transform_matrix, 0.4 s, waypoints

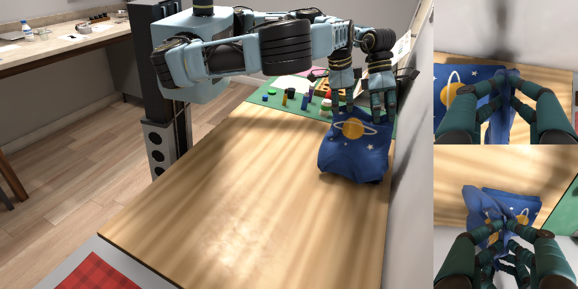R 500 20 195, 29 8 -95, -3 100 8, 1, tips 19 -11 129, 19 7 128, -19 8 129, -19 -10 129. L 612 -2 188, 30 -43 -85, -12 -90 41, 2, tips 18 10 129, 19 -8 129, -19 -9 129, -19 9 129. Base. Camera 387 -802 584, -28 76 -58, 94 34 0
right matrix: -0.955 -0.027 0.294 0.500 -0.003 0.997 0.080 0.020 -0.295 0.075 -0.952 0.195; gripper: 0.001; thumb: 0.019 -0.011 0.129; index: 0.019 0.007 0.128; middle: -0.019 0.008 0.129; ring: -0.019 -0.010 0.129
left matrix: 0.947 -0.118 0.298 0.612 0.022 -0.904 -0.428 -0.002 0.320 0.412 -0.853 0.188; gripper: 0.002; thumb: 0.018 0.010 0.129; index: 0.019 -0.008 0.129; middle: -0.019 -0.009 0.129; ring: -0.019 0.009 0.129
base: 0.000 0.000 0.000

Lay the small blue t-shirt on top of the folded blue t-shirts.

right matrix: -0.938 -0.032 0.346 0.524 -0.013 0.998 0.056 0.098 -0.348 0.048 -0.936 0.123; gripper: 0.000; thumb: 0.019 0.012 0.116; index: 0.019 -0.025 0.104; middle: -0.019 -0.026 0.104; ring: -0.019 0.025 0.103
left matrix: 0.933 -0.119 0.340 0.637 0.060 -0.880 -0.471 0.075 0.355 0.459 -0.814 0.119; gripper: 0.000; thumb: 0.019 -0.013 0.115; index: 0.019 0.026 0.104; middle: -0.019 0.025 0.104; ring: -0.019 -0.025 0.104
